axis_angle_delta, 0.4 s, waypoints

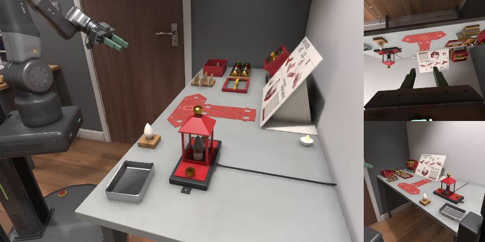R 389 148 268, 80 -34 -49, 41 91 5, 45. Base. Camera 520 -906 451, 9 88 -47, 99 -12 -4

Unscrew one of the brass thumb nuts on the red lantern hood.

position: 2.2 -6.0 -3.0; rotation: 0.59 0.04 -0.81 33.4; gripper: 3.8
base: 0.0 0.0 0.0
